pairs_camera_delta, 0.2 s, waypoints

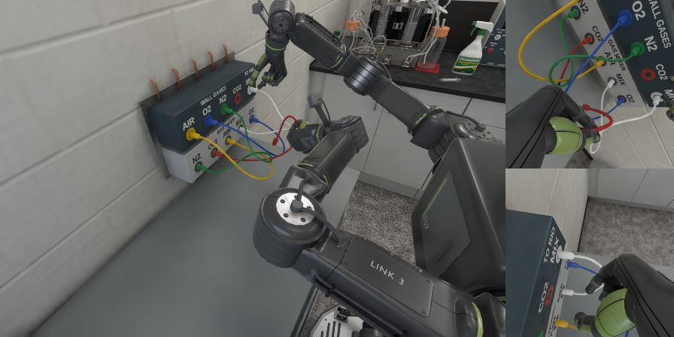R 13 -272 834, -58 65 49, 60 -6 80, 17, tips 15 25 124, 15 69 125, 6 44 74, -10 40 66, -22 39 60. L 134 -131 761, 7 -52 85, 76 -52 -39, 0, tips 15 -43 125, 18 -53 126, 7 -45 63, -11 -43 56, -22 -42 51. Base. Camera 694, -4 -75 -66

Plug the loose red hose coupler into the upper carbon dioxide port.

R: position x=+1 y=-1 z=+0 rotation rx=+0.5 ry=-0.5 rz=+0.5 grip=+1 thumb thumb_x=+0 thumb_y=+0 thumb_z=+0 index index_x=+0 index_y=+0 index_z=+1 middle middle_x=+0 middle_y=+0 middle_z=+0 ring ring_x=+0 ring_y=+0 ring_z=+0 little little_x=+0 little_y=+1 little_z=-1 | L: position x=+0 y=-3 z=-5 rotation rx=+3.1 ry=-4.1 rz=+0.8 thumb thumb_x=+2 thumb_y=-23 thumb_z=-9 index index_x=+3 index_y=+24 index_z=-11 middle middle_x=+0 middle_y=+1 middle_z=+1 ring ring_x=+0 ring_y=+0 ring_z=+0 little little_x=+1 little_y=+1 little_z=+1 | base forward=+0 left=+0 turn_left=+0.0
